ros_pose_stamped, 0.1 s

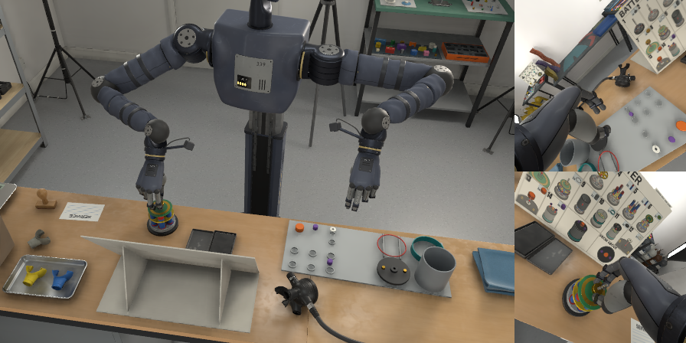R 487 -190 101, 0 1 -100, 99 13 0, 14, tips 14 32 124, 24 62 125, 4 60 125, -10 43 56, -22 42 51. L 440 379 234, 0 0 -100, -100 0 0, 31, tips 15 -24 125, 24 -70 126, 6 -70 125, -10 -40 66, -21 -39 59. Base. Camera 1375 335 1112, -73 -18 -66, -26 96 3
right_pose: {position: {x: 0.4875, y: -0.1901, z: 0.1008}, orientation: {x: -0.659, y: -0.752, z: -0.003, w: 0.002}}
right_gripper: {position: 0.0139}
right_thumb: {thumb_x: 0.0137, thumb_y: 0.0320, thumb_z: 0.1236}
right_index: {index_x: 0.0240, index_y: 0.0623, index_z: 0.1251}
right_middle: {middle_x: 0.0035, middle_y: 0.0595, middle_z: 0.1249}
right_ring: {ring_x: -0.0099, ring_y: 0.0428, ring_z: 0.0559}
right_little: {little_x: -0.0219, little_y: 0.0417, little_z: 0.0506}
left_pose: {position: {x: 0.4398, y: 0.3795, z: 0.2341}, orientation: {x: -0.706, y: 0.709, z: 0.000, w: 0.001}}
left_gripper: {position: 0.0308}
left_thumb: {thumb_x: 0.0154, thumb_y: -0.0241, thumb_z: 0.1247}
left_index: {index_x: 0.0240, index_y: -0.0698, index_z: 0.1257}
left_middle: {middle_x: 0.0063, middle_y: -0.0700, middle_z: 0.1252}
left_ring: {ring_x: -0.0102, ring_y: -0.0400, ring_z: 0.0661}
left_little: {little_x: -0.0211, little_y: -0.0387, little_z: 0.0593}
base: {forward: 0.0000, left: 0.0000, turn_left: 0.000}

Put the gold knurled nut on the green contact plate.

right_pose: {position: {x: 0.4882, y: -0.1903, z: 0.1005}, orientation: {x: -0.659, y: -0.752, z: -0.003, w: 0.002}}
right_gripper: {position: 0.0013}
right_thumb: {thumb_x: 0.0137, thumb_y: 0.0334, thumb_z: 0.1232}
right_index: {index_x: 0.0236, index_y: 0.0619, index_z: 0.1246}
right_middle: {middle_x: 0.0035, middle_y: 0.0591, middle_z: 0.1244}
right_ring: {ring_x: -0.0101, ring_y: 0.0430, ring_z: 0.0558}
right_little: {little_x: -0.0215, little_y: 0.0417, little_z: 0.0505}
left_pose: {position: {x: 0.4402, y: 0.3794, z: 0.2339}, orientation: {x: -0.706, y: 0.709, z: 0.000, w: 0.001}}
left_gripper: {position: 0.0304}
left_middle: {middle_x: 0.0062, middle_y: -0.0700, middle_z: 0.1252}
left_ring: {ring_x: -0.0098, ring_y: -0.0407, ring_z: 0.0665}
left_little: {little_x: -0.0208, little_y: -0.0387, little_z: 0.0593}
